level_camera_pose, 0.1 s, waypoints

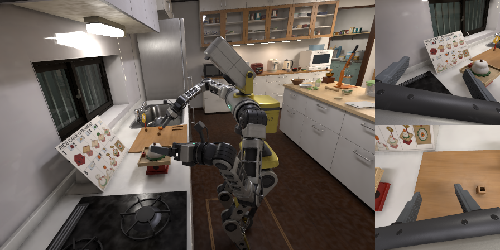R -208 475 1196, -69 69 -21, -29 0 96, 68. L -96 305 555, -87 7 49, 48 37 80, 110. Base. Camera 622, -3 38 92, 100 7 0
R448619549431569479471500596068 L476576389413507549548537580110 B500500500

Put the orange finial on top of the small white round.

R446624574431569480472500596065 L476576389413507550548537579110
